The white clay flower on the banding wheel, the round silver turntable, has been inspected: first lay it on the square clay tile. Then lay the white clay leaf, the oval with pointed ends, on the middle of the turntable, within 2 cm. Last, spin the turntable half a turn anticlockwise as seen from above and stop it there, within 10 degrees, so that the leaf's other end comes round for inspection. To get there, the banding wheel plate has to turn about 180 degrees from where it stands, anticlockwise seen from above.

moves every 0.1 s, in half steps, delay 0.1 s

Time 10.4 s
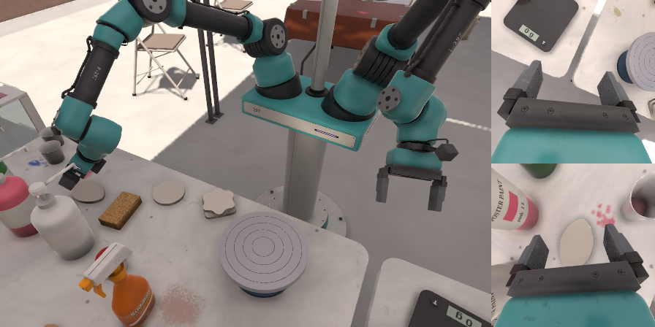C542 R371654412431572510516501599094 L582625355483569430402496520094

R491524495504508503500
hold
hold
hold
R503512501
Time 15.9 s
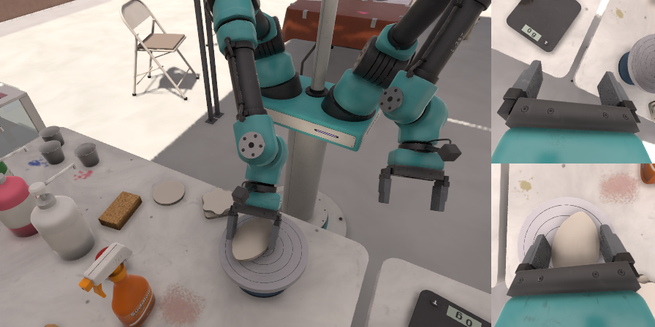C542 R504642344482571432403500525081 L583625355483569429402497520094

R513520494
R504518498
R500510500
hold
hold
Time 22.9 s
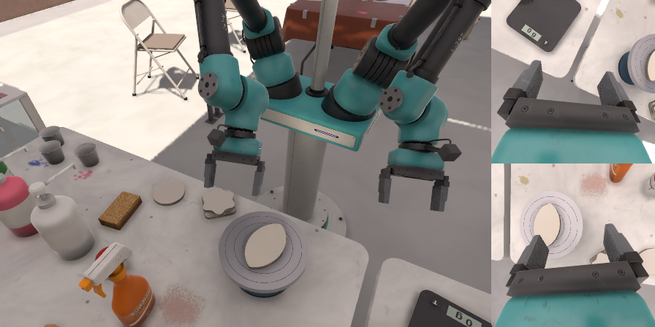C542 R491620363485576437403500524094 L583625355483569429402497520094

done
